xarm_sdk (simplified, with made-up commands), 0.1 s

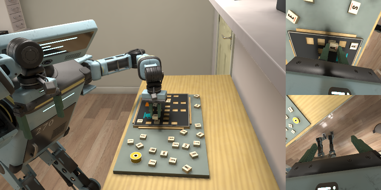R 367 -227 1135, 0 0 -100, 0 -100 0, 110. L 440 320 879, 1 -2 -100, -97 -22 0, 26. Base. Camera 929 -628 1505, -45 78 -44, 88 47 -7
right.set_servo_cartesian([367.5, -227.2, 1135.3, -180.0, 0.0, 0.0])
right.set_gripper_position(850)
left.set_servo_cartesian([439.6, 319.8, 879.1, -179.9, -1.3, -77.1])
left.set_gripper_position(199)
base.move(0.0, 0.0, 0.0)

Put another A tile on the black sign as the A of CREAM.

right.set_servo_cartesian([367.4, -227.2, 1135.6, -180.0, 0.0, 0.0])
left.set_servo_cartesian([422.7, 370.4, 880.0, -179.8, -0.6, -74.1])
left.set_gripper_position(0)
base.move(0.0, -0.2, 0.0)
